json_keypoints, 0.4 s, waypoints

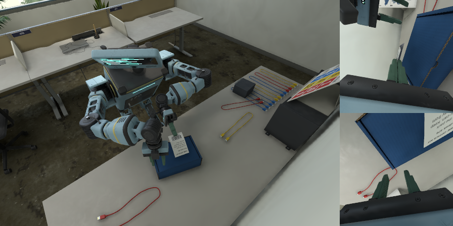R 656 -206 156, 20 -8 -98, 56 82 5, 40. L 581 -53 172, 93 -26 -28, -26 8 -96, 0. Base. Camera 999 -352 912, -56 37 -74, 58 81 -4
{"right": {"points": [631.4, -196.4, 273.4, 638.9, -230.1, 154.6, 672.6, -181.0, 157.8]}, "left": {"points": [469.8, -22.4, 205.5, 578.4, -52.3, 162.8, 583.6, -53.9, 182.0]}, "base": [0.0, 0.0, 0.000]}

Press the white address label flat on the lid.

{"right": {"points": [631.5, -196.3, 273.9, 639.0, -229.8, 155.1, 672.6, -180.7, 158.4]}, "left": {"points": [471.5, -62.2, 192.8, 579.3, -95.0, 150.3, 584.5, -96.7, 169.5]}, "base": [0.1, 0.1, 0.000]}
